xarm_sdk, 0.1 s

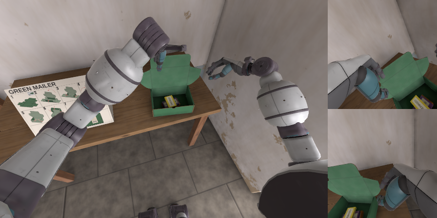R 681 -359 216, 10 71 -70, 99 -12 2, 24, tips 22 37 152, 30 80 153, 6 84 154. L 669 -66 333, 17 -1 -98, -98 9 -17, 36, tips 22 -30 153, 30 -86 155, 6 -86 155. Base. Camera 119 -10 743, 57 -8 -82, -14 -99 0
right.set_servo_cartesian([680.8, -359.2, 215.8, 178.4, -45.8, 84.4])
right.set_gripper_position(173)
right.move_thumb(22.1, 37.4, 151.6)
right.move_index(29.6, 80.1, 153.4)
right.move_middle(5.7, 83.9, 153.8)
left.set_servo_cartesian([669.2, -66.1, 332.6, -170.0, 0.1, -95.4])
left.set_gripper_position(256)
left.move_thumb(21.6, -29.9, 153.4)
left.move_index(29.8, -86.1, 154.8)
left.move_middle(5.7, -86.2, 154.6)
base.move(0.0, 0.0, 0.0)

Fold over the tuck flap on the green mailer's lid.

right.set_servo_cartesian([717.7, -344.9, 222.9, 179.5, -50.8, 81.0])
right.set_gripper_position(251)
right.move_thumb(21.7, 30.2, 153.0)
right.move_index(29.6, 85.8, 154.4)
right.move_middle(5.8, 86.1, 154.7)
left.set_servo_cartesian([716.5, -87.8, 345.5, -168.5, -0.3, -91.7])
left.set_gripper_position(255)
left.move_thumb(21.6, -30.0, 153.1)
left.move_index(29.9, -85.3, 154.3)
left.move_middle(5.7, -86.4, 154.6)
